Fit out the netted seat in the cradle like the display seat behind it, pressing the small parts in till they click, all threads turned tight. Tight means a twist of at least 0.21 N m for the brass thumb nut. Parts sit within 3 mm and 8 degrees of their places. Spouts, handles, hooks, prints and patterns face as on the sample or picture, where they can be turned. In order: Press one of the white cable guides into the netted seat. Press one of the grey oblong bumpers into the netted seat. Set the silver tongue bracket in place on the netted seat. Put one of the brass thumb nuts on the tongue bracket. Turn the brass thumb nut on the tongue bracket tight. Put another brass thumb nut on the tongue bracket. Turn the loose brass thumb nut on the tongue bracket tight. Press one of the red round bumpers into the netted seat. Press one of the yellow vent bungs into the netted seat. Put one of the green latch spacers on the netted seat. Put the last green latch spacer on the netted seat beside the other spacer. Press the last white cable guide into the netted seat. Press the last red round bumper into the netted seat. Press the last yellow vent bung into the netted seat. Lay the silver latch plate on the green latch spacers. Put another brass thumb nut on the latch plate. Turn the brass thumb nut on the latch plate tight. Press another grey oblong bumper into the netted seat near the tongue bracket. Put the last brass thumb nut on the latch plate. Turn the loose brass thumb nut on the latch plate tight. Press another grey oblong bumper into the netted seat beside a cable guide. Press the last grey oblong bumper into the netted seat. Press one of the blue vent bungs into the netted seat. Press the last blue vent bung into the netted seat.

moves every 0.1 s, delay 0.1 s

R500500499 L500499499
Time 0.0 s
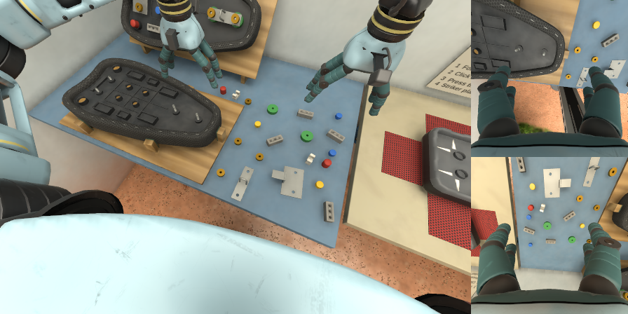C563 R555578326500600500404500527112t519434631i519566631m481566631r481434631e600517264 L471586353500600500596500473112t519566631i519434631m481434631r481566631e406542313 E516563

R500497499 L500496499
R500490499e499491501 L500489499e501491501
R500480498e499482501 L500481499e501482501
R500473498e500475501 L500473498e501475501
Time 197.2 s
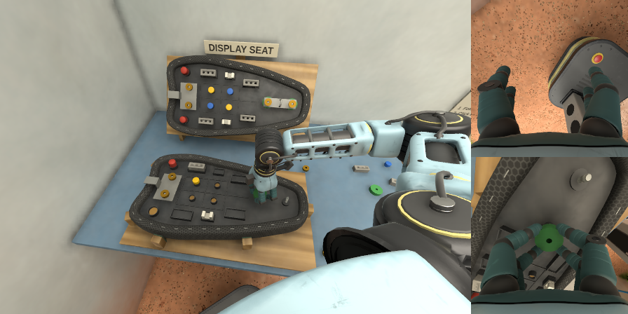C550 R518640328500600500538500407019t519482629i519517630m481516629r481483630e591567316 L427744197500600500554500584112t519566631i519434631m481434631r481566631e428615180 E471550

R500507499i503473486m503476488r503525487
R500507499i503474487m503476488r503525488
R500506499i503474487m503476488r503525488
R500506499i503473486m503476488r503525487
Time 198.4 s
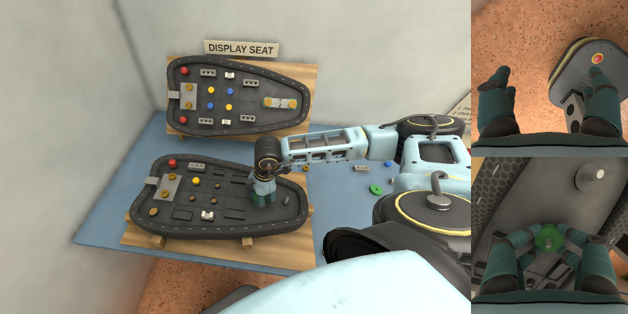C550 R518646328500600500538500407019t519482629i519517630m481516629r481483630e591569317 L427744197500600500554500584112t519566631i519434631m481434631r481566631e428615180 E471550

Ri503474487m503476488r503525487
Ri503473487m503476488r503525487
Ri503473487m503476488r503525487
Ri502475488m503477489r502524488
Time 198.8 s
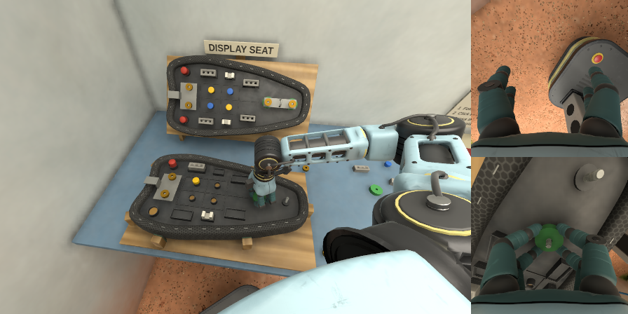C550 R518646328500600500538500407019t519482629i519517630m481516629r481483630e591569317 L427744197500600500554500584112t519566631i519434631m481434631r481566631e428615180 E471550

Rt499507498i502487496m502489496r502512496
Rt500499500i500500499m500501500r500499500
Rt500498500i500502500m500502500r500498500
Rt500496500i500504500m500503500r500496500
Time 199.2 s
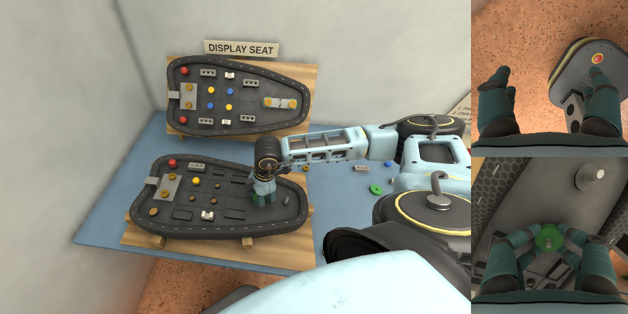C550 R518646328500600500538500407023t519480629i519519630m481518630r481481630e591569317 L427744197500600500554500584112t519566631i519434631m481434631r481566631e428615180 E471550

Rt500496500i500504500m500503500
Rm500503500r500497500
hold
Ri500503500m500504500r500497500
R501495500t500498501i500503501m500504501r500496501
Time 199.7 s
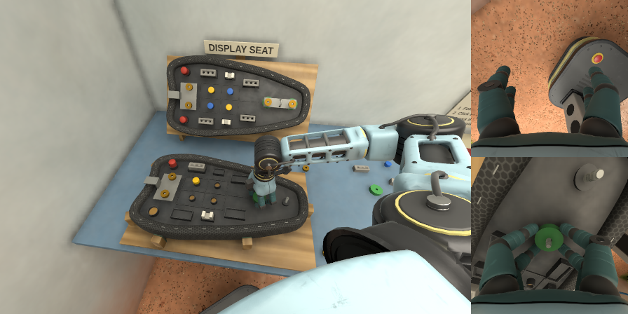C550 R518646328500600500538500407031t519476629i519523630m481522630r481477630e591569317 L427744197500600500554500584112t519566631i519434631m481434631r481566631e428615180 E471550

R501488500t500497502i500503501m500504501
R506478500500502500500t500494502i500505501m500506501r500494501
R514469501500505500500
R531468504500513500500i500504500m500504500
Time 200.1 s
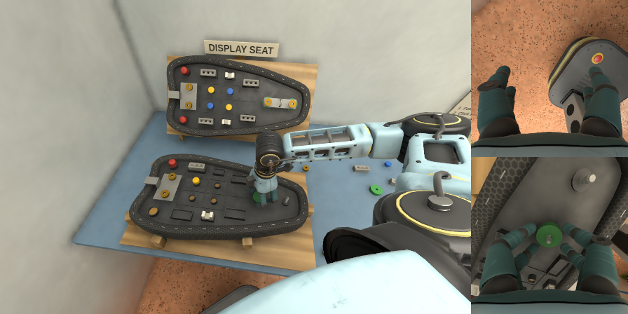C550 R520640329500600500536500407041t519471631i519528631m481528631r481472631e593566315 L427744197500600500554500584112t519566631i519434631m481434631r481566631e428615180 E471550

R550474508500524500500
R566484510500533500500
R576492511500538500500
R580498511500540500500
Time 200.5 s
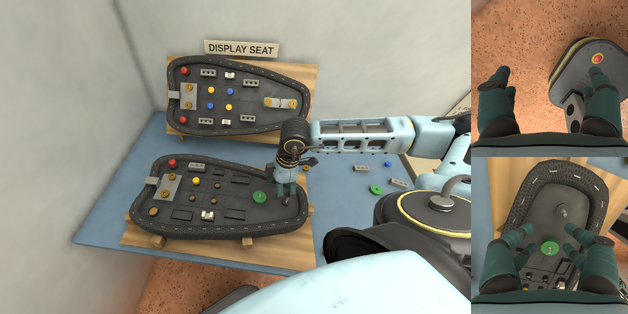C550 R535633331500600500511500401044t519470632i519530631m481530631r481470631e602559307 L427744197500600500554500584112t519566631i519434631m481434631r481566631e428615180 E471550

R581502512500541499500
R580506512499541499500e518475455
R580509513500541499500e513481461
R580511513500541499500
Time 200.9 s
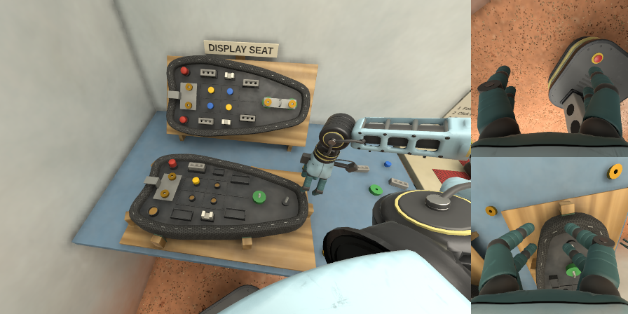C550 R565635336500600500460500408044t519470632i519530631m481530631r481470631e612547287 L427744197500600500554500584112t519566631i519434631m481434631r481566631e428615180 E471550

R581512512500542499500
R580512512500542499500
R580512512501541499500
R580513512501541499500e501501495
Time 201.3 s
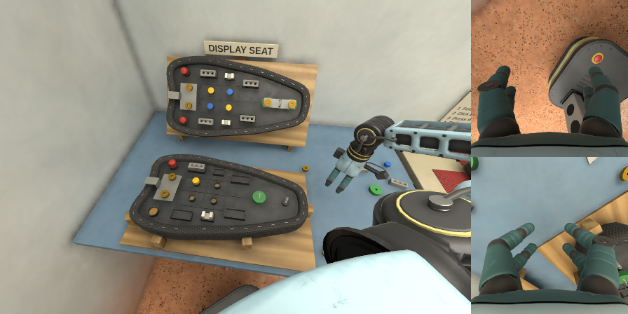C550 R588639340499600499426499433044t519470632i519530631m481530631r481470631e614545281 L427745197500600500554500584112t519566631i519434631m481434631r481566631e428615180 E471550

R580513512501541499500e501507500
R580513513500541499500
R579512513500541499500
R574512512500539499500
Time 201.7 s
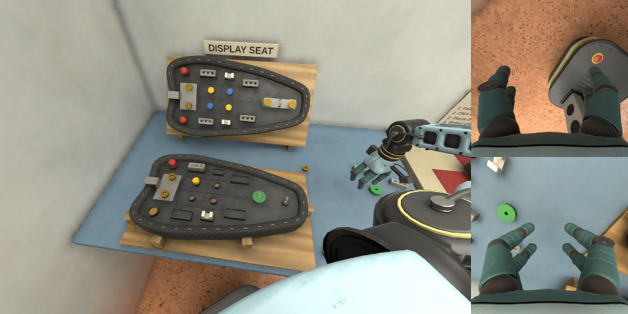C550 R617644344499600499402499479044t519470632i519530631m481530631r481470631e614546281 L427744197500600500554500584112t519566631i519434631m481434631r481566631e428615180 E471550

R566511511500535499500
R550515508501526499500
R531522505501516499500
R515524503
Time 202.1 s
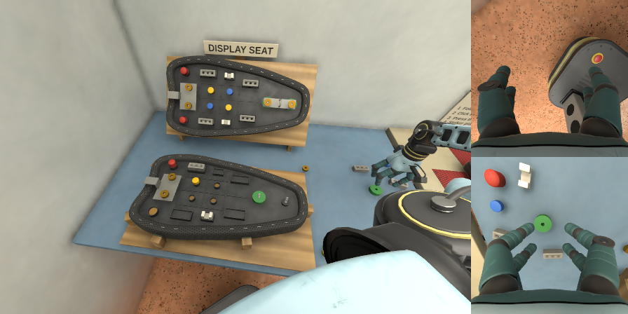C550 R635648347499600500401499510044t519470632i519530631m481530631r481470631e612550287 L426744197500600500554500584112t519566631i519434631m481434631r481566631e427615180 E471550

R505520502
R501513501
R499507500500500499500
hold
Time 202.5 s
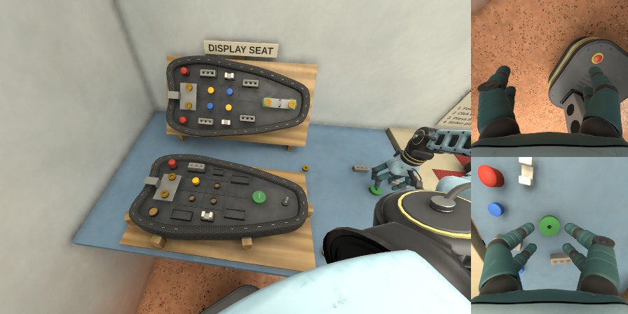C550 R637655348499600500401499514044t519470632i519530631m481530631r481470631e611554292 L426744197500600500554500584112t519566631i519434631m481434631r481566631e428615180 E471550

hold
hold
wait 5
R499503500
R499508500
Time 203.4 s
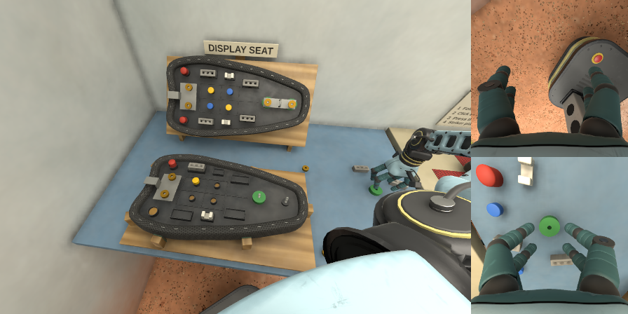C550 R637655348500600500401500514044t519470632i519530631m481530631r481470631e610554293 L427744197500600500554500584112t519566631i519434631m481434631r481566631e428615180 E471550

R499515500
R498520500
R499522500
R499521499
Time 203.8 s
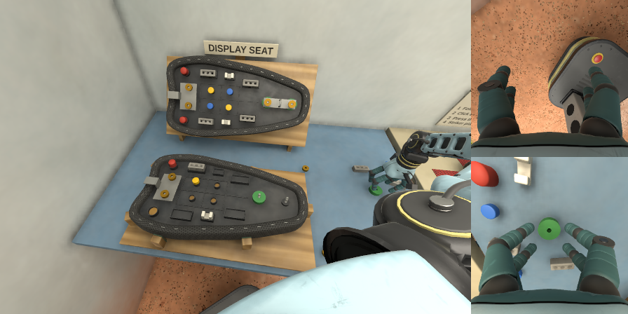C550 R637660348499600500401499514044t519470632i519530631m481530631r481470631e608557296 L427744197500600500554500584112t519566631i519434631m481434631r481566631e428615180 E471550

R500518499
R500513499t500507500i500494500m500494500r500506500
R499508500t500513500i500488500m500488500r500512500
Ri500488500m500488500r500512500
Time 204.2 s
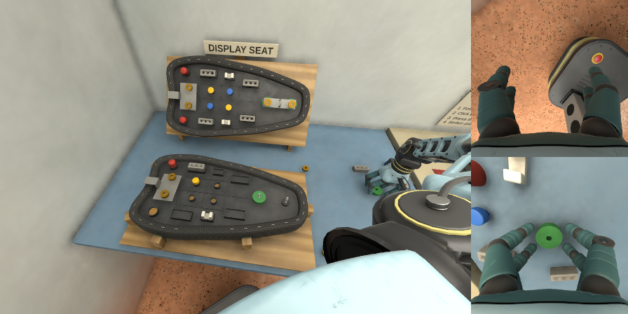C550 R637666348500600500401500514038t519474632i519528631m481527631r481473631e606560300 L427744197500600500554500584112t519566631i519434631m481434631r481566631e428615180 E471550

Rt500504499i500494499m500494499r500506499
Rt500510496i500485495m500485495r500516495
Rt499517492i500475489m500474488r500526488
R500499499t499520491i500471486m500470485r500530485
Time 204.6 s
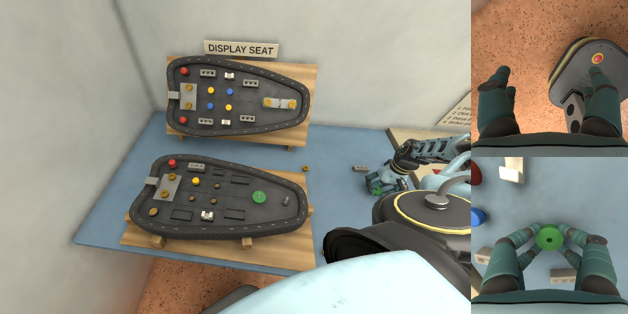C550 R637667348500600500401500514019t519483630i519518630m481519630r481482631e606560300 L427744197500600500554500584112t519566631i519434631m481434631r481566631e428615180 E471550

hold
hold
hold
R499491499
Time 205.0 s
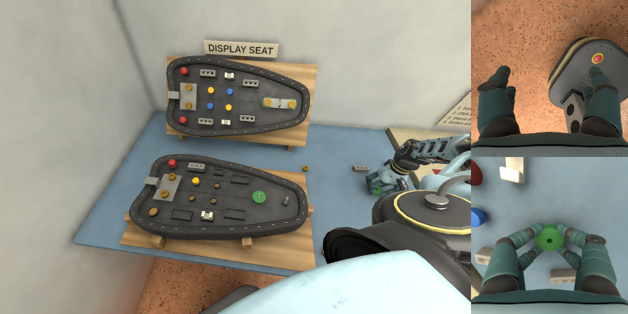C550 R637667348500600500401500514016t519485629i519517630m481518630r481483630e606560300 L427744197500600500554500584112t519566631i519434631m481434631r481566631e428615180 E471550

R497483500
R489472502500496500500
R478464505500490500500
R459463511500479500500e513484476
